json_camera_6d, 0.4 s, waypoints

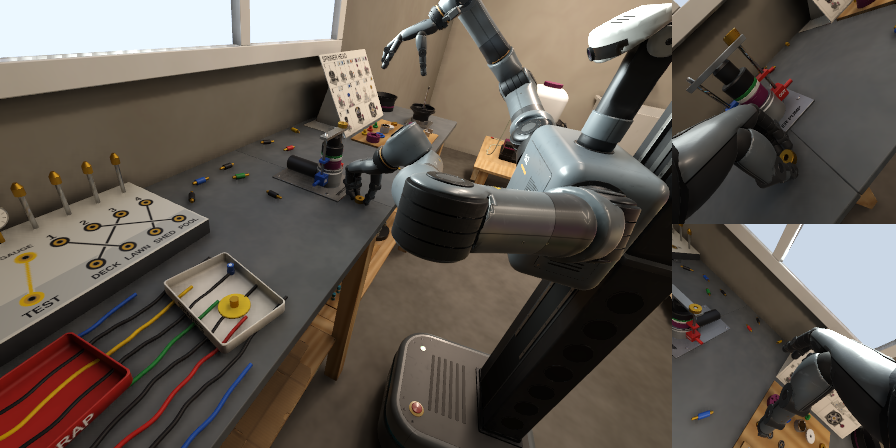R 205 -469 981, -13 81 57, -94 -28 18, 96, tips 17 -13 122, 29 106 123, 6 107 125, -18 107 121. L 64 -76 870, -14 79 59, 71 50 -49, 21, tips 16 -24 124, 25 -61 125, 6 -61 125, -14 -43 56. Base. Camera 442, 13 -81 -57
{"right": {"position": [0.205, -0.469, 0.981], "rotation": [-0.304, 0.511, -0.804, -0.944, -0.277, 0.180], "gripper": 0.096, "thumb": [0.017, -0.013, 0.122], "index": [0.029, 0.106, 0.123], "middle": [0.006, 0.107, 0.125], "ring": [-0.018, 0.107, 0.121]}, "left": {"position": [0.064, -0.076, 0.870], "rotation": [0.687, -0.350, 0.637, 0.712, 0.498, -0.494], "gripper": 0.021, "thumb": [0.016, -0.024, 0.124], "index": [0.025, -0.061, 0.125], "middle": [0.006, -0.061, 0.125], "ring": [-0.014, -0.043, 0.056]}, "base": [0.000, 0.000, 0.000]}

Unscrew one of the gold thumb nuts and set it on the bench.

{"right": {"position": [0.205, -0.469, 0.981], "rotation": [-0.304, 0.512, -0.804, -0.944, -0.278, 0.180], "gripper": 0.096, "thumb": [0.017, -0.013, 0.122], "index": [0.029, 0.106, 0.124], "middle": [0.006, 0.107, 0.125], "ring": [-0.018, 0.107, 0.121]}, "left": {"position": [0.066, -0.089, 0.861], "rotation": [0.687, -0.350, 0.636, 0.712, 0.498, -0.495], "gripper": 0.040, "thumb": [0.017, -0.014, 0.124], "index": [0.026, -0.075, 0.125], "middle": [0.006, -0.076, 0.125], "ring": [-0.014, -0.042, 0.061]}, "base": [0.000, 0.000, 0.000]}
